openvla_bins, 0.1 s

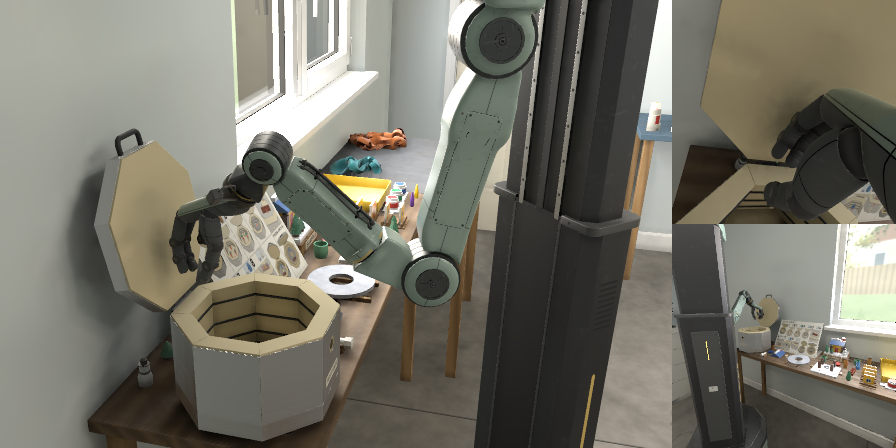R -248 77 1293, -14 94 30, -76 -29 57, 28, tips 19 33 149, 30 79 150, 8 80 149, -14 48 80. Base. Camera 846, 1 -93 -38

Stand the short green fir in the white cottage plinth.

130 128 137 133 114 123 61 128 128 128 128 128 128 128 128 128 128 128 128 128 128 128
